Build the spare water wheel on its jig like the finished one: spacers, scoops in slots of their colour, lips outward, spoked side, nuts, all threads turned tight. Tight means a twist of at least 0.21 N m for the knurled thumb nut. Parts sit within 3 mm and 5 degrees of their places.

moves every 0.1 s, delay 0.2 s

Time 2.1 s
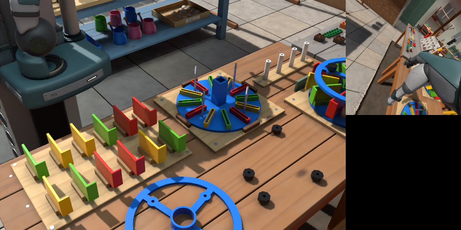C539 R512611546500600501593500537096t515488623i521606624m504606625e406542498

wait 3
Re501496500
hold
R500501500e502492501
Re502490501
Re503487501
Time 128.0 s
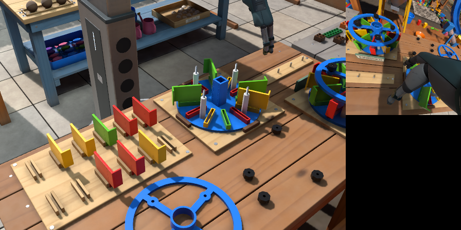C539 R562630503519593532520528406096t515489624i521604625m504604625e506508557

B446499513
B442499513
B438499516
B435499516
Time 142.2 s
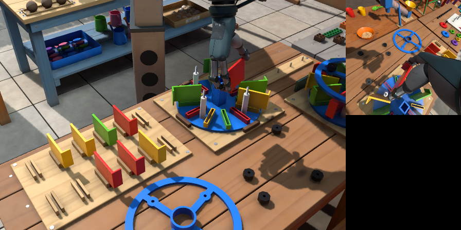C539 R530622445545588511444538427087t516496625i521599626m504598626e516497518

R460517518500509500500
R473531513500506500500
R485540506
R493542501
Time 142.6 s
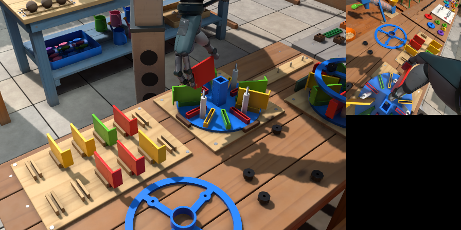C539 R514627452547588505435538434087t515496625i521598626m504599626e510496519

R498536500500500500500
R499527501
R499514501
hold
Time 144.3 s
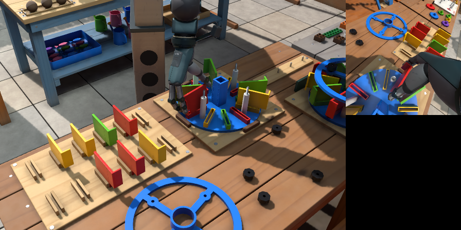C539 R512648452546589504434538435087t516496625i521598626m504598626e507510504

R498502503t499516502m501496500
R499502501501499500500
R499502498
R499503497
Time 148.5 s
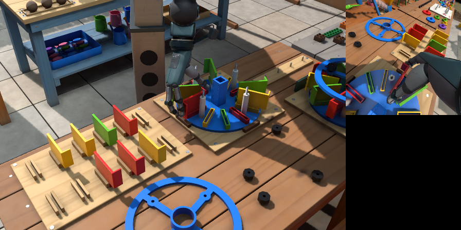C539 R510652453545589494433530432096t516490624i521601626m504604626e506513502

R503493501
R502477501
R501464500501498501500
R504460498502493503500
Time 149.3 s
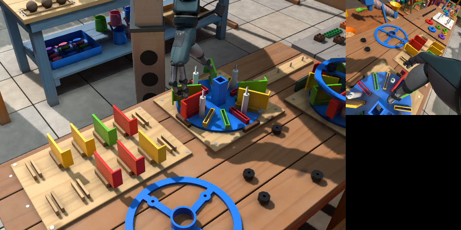C539 R513633453540592504442528423096t515490624i521604625m504604625e509499515

R514494494504482506500
R514497495503482506500
R514498496503482506500
R514499495503482506500
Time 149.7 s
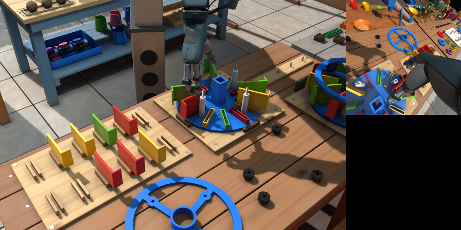C539 R517630451530594516459528413096t515490624i521604625m504604625e511499516

R513499496502484505500
R510500497502488504500
R507500498501492503500
R504500499501496501500
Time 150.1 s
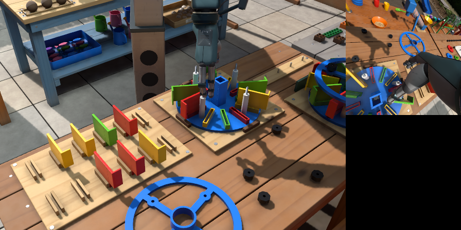C539 R522630450517595526480529406096t515490624i521604625m504604625e514499515

hold
R500500500500500500500
R500500500
hold
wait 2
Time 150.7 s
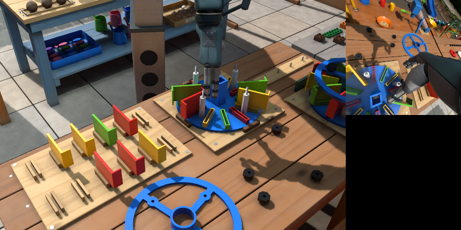C539 R523630449514595528484530406096t515490624i521604625m504604625e515500514

B496500502
B491500506
B484500510
B479500513
B473500515
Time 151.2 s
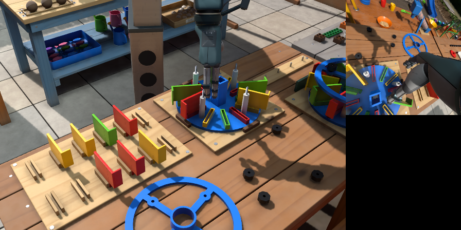C539 R522630450513595528485530406096t515490624i521604625m504604625e513500514

B468499519
B462499523
B457499525
R500500500 B452499527
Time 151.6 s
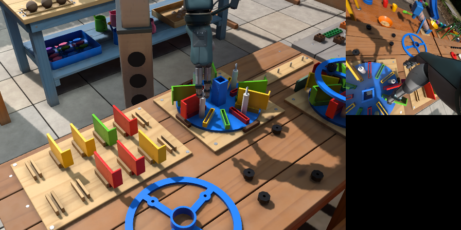C539 R516630450512595529491530405096t515490624i521604625m504604625e502500513

B448499531
B444498533
B440498536
B437498538
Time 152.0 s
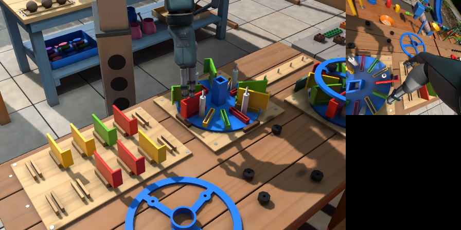C539 R506630449510595529498530405096t515490624i521604625m504604625e490500512

R500500500 B434498539
B431497542
B429497543
B427497543
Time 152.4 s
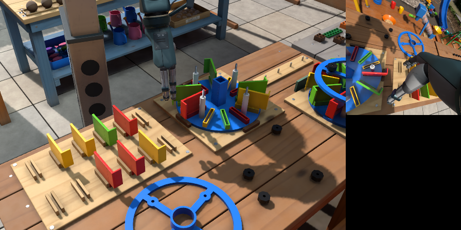C539 R491630447506595530511530405096t515490624i521604625m504604625e464500506

B426497543
B425497545
B425497545
B425497545
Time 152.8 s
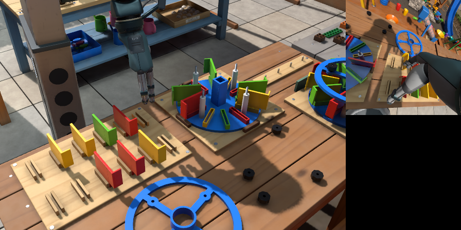C539 R477630443502595531522530407096t515490624i521604625m504604625e447500500

B426497545
B427497544
B428497543
B430497541
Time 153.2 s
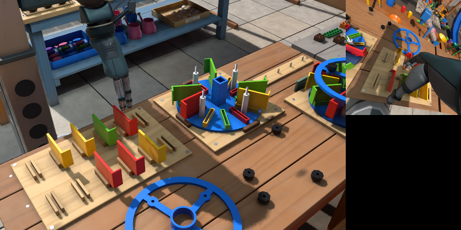C539 R463630437498595531534530411096t515490624i521604625m504604625e425500489

B433497539
B436497537
B439497536
B442498533
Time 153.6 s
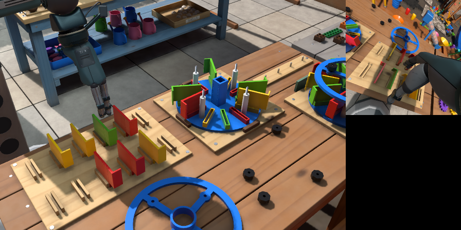C539 R449630428494595530546530416096t515490624i521604625m504604625e402500473

B447498530
B451498528
B456498527
B461499522
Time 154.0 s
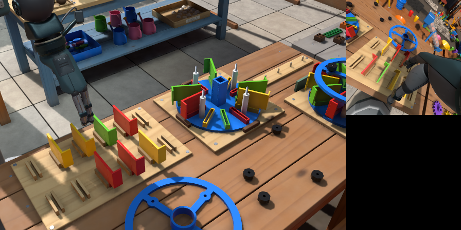C539 R440630422491595530553530421096t515490624i521604625m504604625e391500464

B466499518
B471499516
R500499499 B477499513
R500499500 B483499509
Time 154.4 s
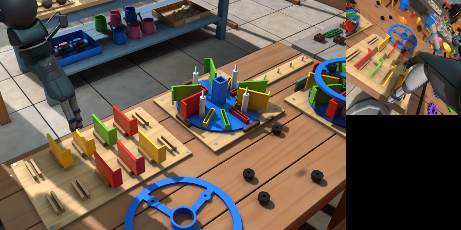C539 R434630417489595529559530425096t515490624i521604625m504604625e382500455

B489499506
B495499503
hold
hold
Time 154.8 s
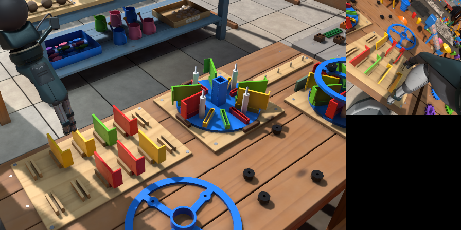C539 R432630413488595529560530426096t515490624i521604625m504604625e377500450

hold
hold
hold
hold
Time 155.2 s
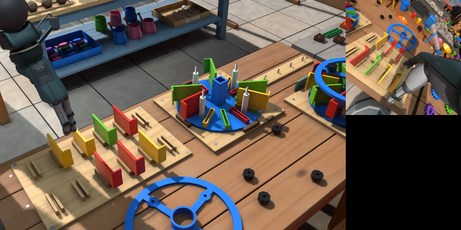C539 R432630414488595529560530426096t515490624i521604625m504604625e377500450

hold
hold
R510503508500496500500 B500500500
R519509515499493500500
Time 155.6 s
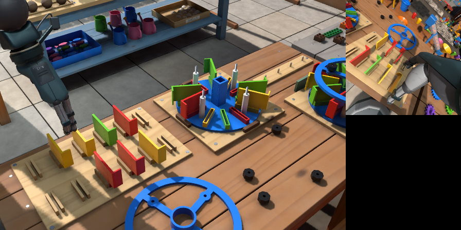C539 R432630414488595529561530426096t515490624i521604625m504604625e377500450

R520519516499493500500
R514528512500495500500
R508527507500497500500
R503521504
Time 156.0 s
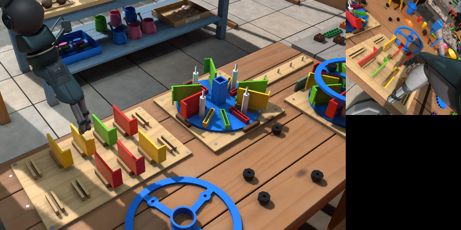C539 R439637419485595527567529432096t515490624i521604625m504604625e384505450

R501511501
hold
R500500500
hold
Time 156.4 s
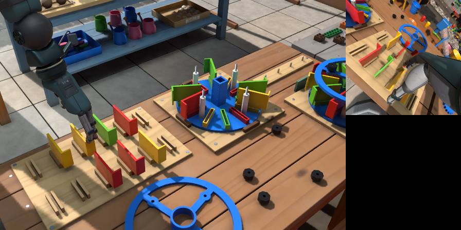C539 R440643420485595527568529433096t515490624i521604625m504604625e388509448

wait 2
R500508500
R500517500
R500523500
R500523500
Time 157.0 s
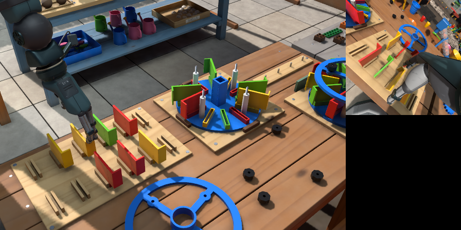C539 R440644420485595526568529432096t515490624i521604625m504604625e388510448

R500520500
R500516500
R500509500
hold
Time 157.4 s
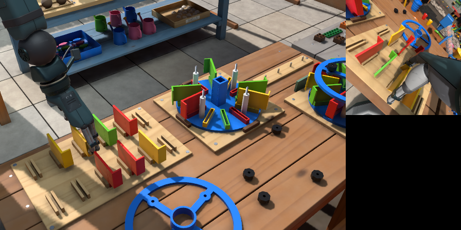C539 R440654420485595527568529433096t515490624i521604625m504604625e392516445

hold
Rt500506501i500494501m500494500
Rt500512501i500487501m500488500
Rm500488500
Rt500504501i500499501m500502500
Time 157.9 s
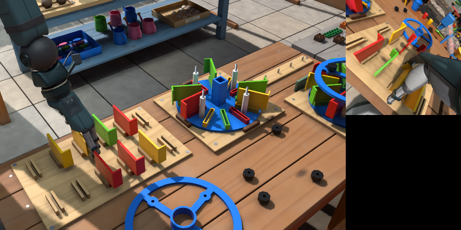C539 R440656420485595527568529433093t516493624i521601626m504601625e393518445

R500500500t500513503i500496502m500502500
Rt500521504i500490503m500499501
Ri499487502m500496500
Rt500520501i499485501m500494500
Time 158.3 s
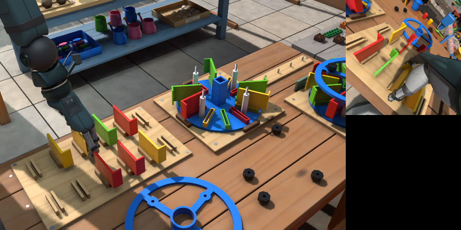C539 R440656420485595527568529432089t516495625i521600626m504599625e393518445

hold
Rt500520501
Ri500486502
R500498500
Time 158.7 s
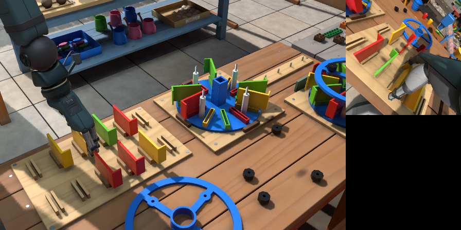C539 R440656420485595527568529432086t516497625i521599625m504598625e393518445

R500486500
R500471500
R500458501
R500451501
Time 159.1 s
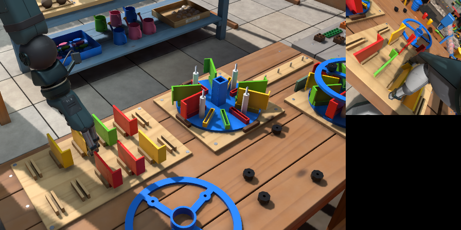C539 R440654420485595526568529432086t516498625i521599625m504598625e392516445

R500450501
R500452500
R500462500
R500474500
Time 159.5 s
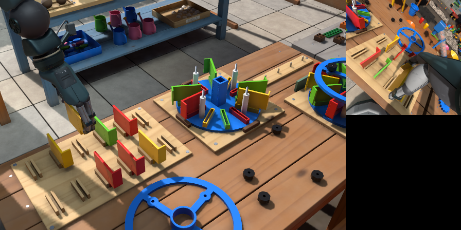C539 R440634420486595526568529432086t515498625i521599625m504599625e383503451

R500488500
hold
hold
hold
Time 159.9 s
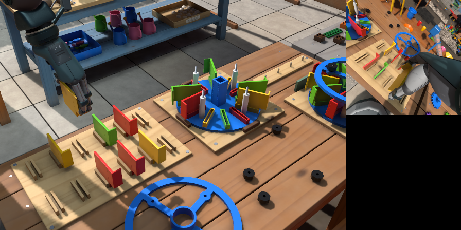C539 R439622420485595526568529432086t515498625i521599625m504599625e377497455

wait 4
B501500499
B505500496
B511500493
B518500489
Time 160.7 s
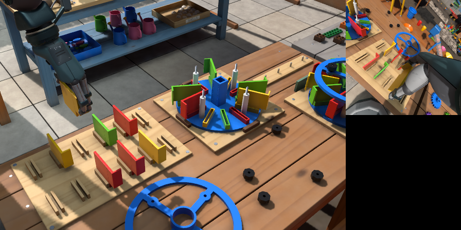C539 R440622420485595527568529432086t515498625i521599625m504599625e377497455

B524500486
B530500482
B535499479
B540499475
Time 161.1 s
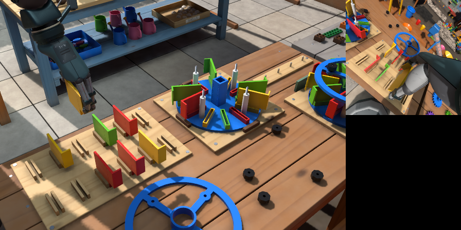C539 R443622423487595527564529429086t515498625i521599625m504599625e383497461

B545499472
R500500500t501517502i499485502 B550499469
B555498464
B559498461
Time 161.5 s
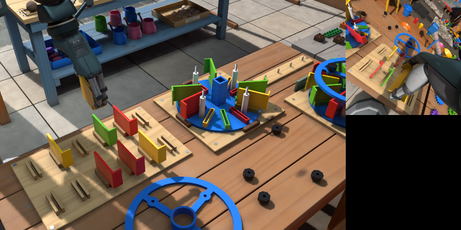C539 R449622427489595528559529425086t515498625i521599625m504599625e390497468

B562498460
B565498458
R500500499 B569497455
B571497454
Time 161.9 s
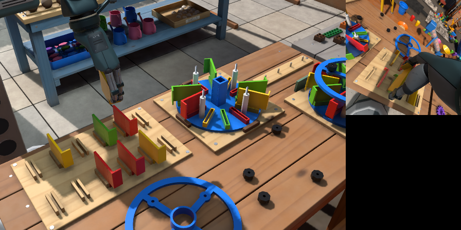C539 R460622433492595529550529418087t515497625i521599625m504598625e405497480

B572497454
B574497453
B575497451
B575496451
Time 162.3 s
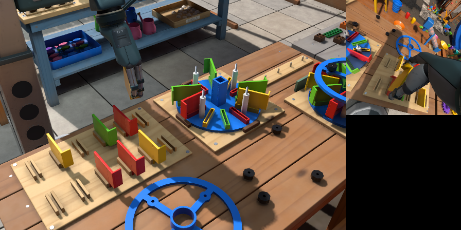C539 R474622438497595530537529412087t515497625i521599625m504598625e430497495

B575496450
B574496453
B573497455
B571497456
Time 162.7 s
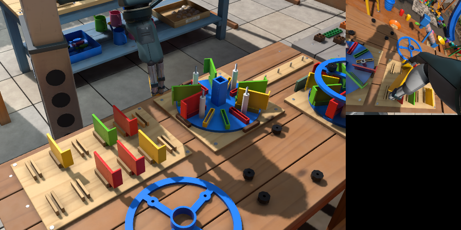C539 R486622441501595530525529408087t515497625i521599625m504598625e447497502

B569497455
B566497456
B563497460
B560497462
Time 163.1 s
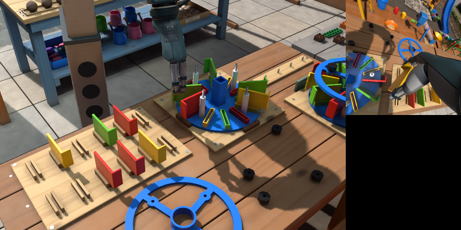C539 R502622442505595530510529405087t515497625i521599625m504598625e476497509

B556497465
B552498468
B547498472
R500500500 B542498474
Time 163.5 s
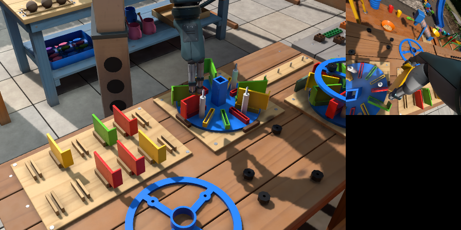C539 R512622442508595529501529404087t515497625i521599625m504598625e490497510

B536499478
B531499483
R500500500 B525499487
B520499490
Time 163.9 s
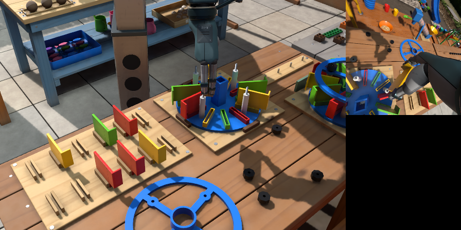C539 R520622440510595528493529405087t515497625i521599625m504598625e504497511

B514499494
B507499496
hold
hold
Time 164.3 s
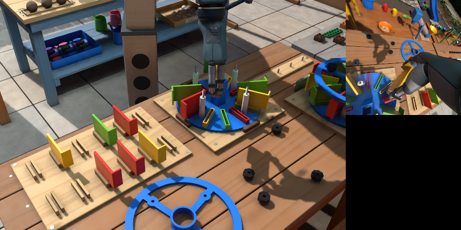C539 R524622440511595528490529405087t515497625i521599625m504598625e512497510

hold
hold
hold
hold
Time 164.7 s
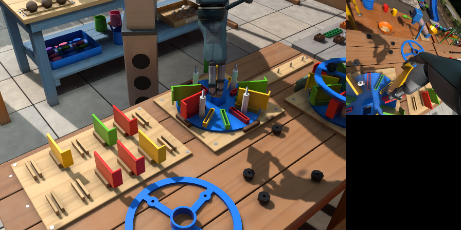C539 R524622440511595528490529405087t515497625i521599625m504598625e512497510

hold
hold
R498501505502505499500 B500500500
R497504510505510497500
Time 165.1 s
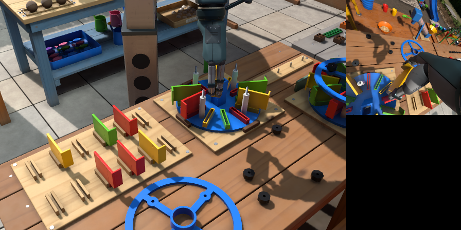C539 R523622440511595528490529405087t515497625i521599625m504598625e512497510

R496516512506512497500
R496529512506512497500
R497539507504508498500
R499542503
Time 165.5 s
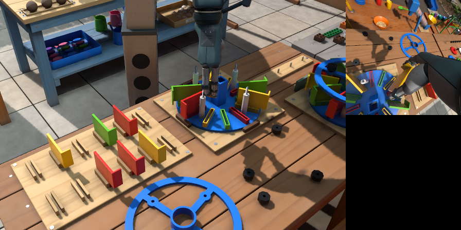C539 R522627444519593532478536409087t515497625i521599625m504598625e511498509

R500537501
R500528500
R499515500t501516502i500484503
hold
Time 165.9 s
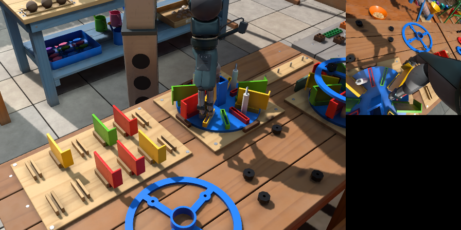C539 R522643445522592534474539411087t515497625i521599625m504598625e512507500

hold
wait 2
R500501500
R501503499
R501505499
